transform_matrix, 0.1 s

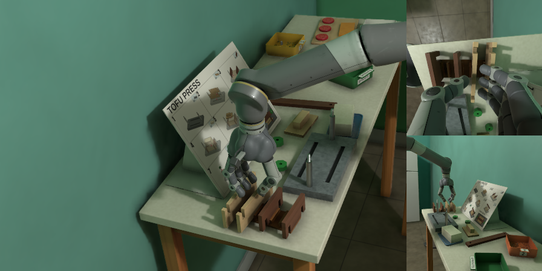R 774 245 97, 5 0 -100, 100 -1 5, 19, tips 0 -23 176, 30 20 178, 0 20 178, -30 20 178. Base. Camera 172 1197 1015, 51 -66 -55, -83 -54 -12
matrix: 0.005 0.999 0.054 0.774 1.000 -0.006 0.003 0.245 0.003 0.054 -0.999 0.097; gripper: 0.019; thumb: 0.000 -0.023 0.176; index: 0.030 0.020 0.178; middle: 0.000 0.020 0.178; ring: -0.030 0.020 0.178
base: 0.000 0.000 0.000

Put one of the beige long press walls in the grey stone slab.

matrix: 0.006 0.998 0.055 0.774 1.000 -0.006 0.003 0.246 0.004 0.055 -0.998 0.092; gripper: 0.020
